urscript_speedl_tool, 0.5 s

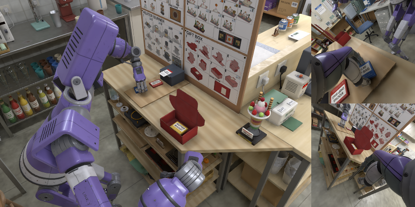R 83 813 534, 5 99 16, 26 -17 95, 25, tips 15 27 124, 24 67 126, 7 67 126, -10 40 66. L -157 927 1212, 0 100 0, -31 0 95, 51, tips 15 -11 124, 21 -77 125, 4 -77 125, -12 -78 122. Base. Camera 1800, -4 66 75, 100 6 0

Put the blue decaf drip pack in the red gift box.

speedl(in_tool([0.000, 0.000, 0.000, 0.00, 0.00, 0.00]), a=5) # right
rq_move(187) # right
set_thumb([0.000, 0.000, 0.000]) # right
set_index([0.000, 0.000, 0.000]) # right
set_middle([0.000, 0.000, 0.000]) # right
set_ring([0.000, 0.000, 0.000]) # right
speedl(in_tool([0.000, 0.000, -0.123, 0.00, 0.00, 0.00]), a=5) # left
rq_move(160) # left
set_thumb([0.000, 0.000, 0.000]) # left
set_index([0.000, 0.000, 0.000]) # left
set_middle([0.000, 0.000, 0.000]) # left
set_ring([0.000, 0.000, 0.000]) # left
set_base([0.000, 0.000, 0.000])
